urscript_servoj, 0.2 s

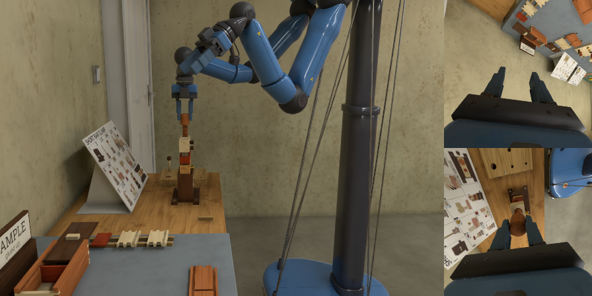R joints -30 40 68 0 -107 -61, 582 72 311, 1 1 -100, -100 -1 -1, 33. L joints 30 21 127 0 -97 0, 543 484 507, 66 39 -64, -50 87 1, 52. Torso joints 804. Base. Camera 499 1584 540, -4 -97 -23, -100 4 0
servoj([-0.5192, 0.6953, 1.1829, 0.0018, -1.8620, -1.0563]) # right
rq_move(166) # right
servoj([0.5240, 0.3603, 2.2160, -0.0024, -1.7015, -0.0060]) # left
rq_move(115) # left
set_torso([0.804])
set_base([0.000, 0.000, 0.0000])

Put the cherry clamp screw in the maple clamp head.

servoj([-0.5174, 0.6955, 1.1816, 0.0065, -1.8606, -0.5677]) # right
rq_move(199) # right
set_base([0.000, 0.000, -0.0001])
